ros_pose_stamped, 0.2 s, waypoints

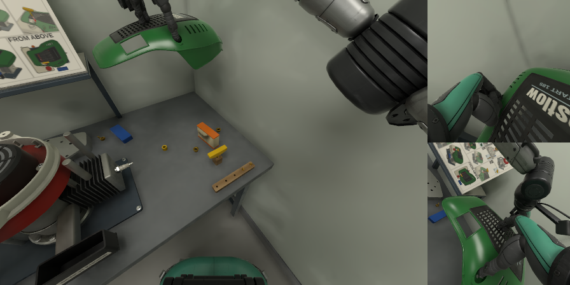R 650 144 369, 34 7 -94, 49 84 24, 96, tips 24 -18 121, 23 93 126, 6 93 125, -10 42 58, -22 41 52. L 783 219 360, 33 -10 -94, -92 -28 -29, 0, tips 21 -44 81, 17 -48 125, 6 -43 74, -10 -40 66, -22 -39 60. Base. Head 0 36. Camera 190 3 444, 66 0 -75, 0 -100 0
right_pose: {position: {x: 0.6496, y: 0.1436, z: 0.3695}, orientation: {x: 0.273, y: 0.946, z: 0.080, w: 0.157}}
right_gripper: {position: 0.0957}
right_thumb: {thumb_x: 0.0242, thumb_y: -0.0176, thumb_z: 0.1211}
right_index: {index_x: 0.0231, index_y: 0.0935, index_z: 0.1259}
right_middle: {middle_x: 0.0062, middle_y: 0.0927, middle_z: 0.1250}
right_ring: {ring_x: -0.0099, ring_y: 0.0424, ring_z: 0.0577}
right_little: {little_x: -0.0216, little_y: 0.0414, little_z: 0.0522}
left_pose: {position: {x: 0.7834, y: 0.2188, z: 0.3601}, orientation: {x: -0.784, y: 0.596, z: -0.161, w: 0.061}}
left_gripper: {position: 0.0000}
left_thumb: {thumb_x: 0.0211, thumb_y: -0.0444, thumb_z: 0.0805}
left_index: {index_x: 0.0172, index_y: -0.0480, index_z: 0.1245}
left_middle: {middle_x: 0.0060, middle_y: -0.0434, middle_z: 0.0742}
left_ring: {ring_x: -0.0102, ring_y: -0.0402, ring_z: 0.0664}
left_little: {little_x: -0.0221, little_y: -0.0386, little_z: 0.0598}
base: {forward: 0.0000, left: 0.0000, turn_left: 0.000}
head: {pan: 0.001, tilt: 0.620}

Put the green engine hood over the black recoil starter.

right_pose: {position: {x: 0.6472, y: 0.1434, z: 0.3734}, orientation: {x: 0.269, y: 0.946, z: 0.083, w: 0.162}}
right_gripper: {position: 0.0807}
right_thumb: {thumb_x: 0.0152, thumb_y: 0.0024, thumb_z: 0.1256}
right_index: {index_x: 0.0231, index_y: 0.0936, index_z: 0.1259}
right_middle: {middle_x: 0.0062, middle_y: 0.0938, middle_z: 0.1255}
right_ring: {ring_x: -0.0099, ring_y: 0.0429, ring_z: 0.0569}
right_little: {little_x: -0.0213, little_y: 0.0413, little_z: 0.0520}
left_pose: {position: {x: 0.7755, y: 0.2101, z: 0.3664}, orientation: {x: -0.781, y: 0.600, z: -0.164, w: 0.060}}
left_thumb: {thumb_x: 0.0206, thumb_y: -0.0446, thumb_z: 0.0801}
left_index: {index_x: 0.0221, index_y: -0.0231, index_z: 0.1106}
left_middle: {middle_x: 0.0060, middle_y: -0.0429, middle_z: 0.0748}
left_ring: {ring_x: -0.0104, ring_y: -0.0402, ring_z: 0.0660}
left_little: {little_x: -0.0223, little_y: -0.0383, little_z: 0.0594}
base: {forward: -0.0278, left: -0.0170, turn_left: 0.000}
head: {pan: 0.002, tilt: 0.619}
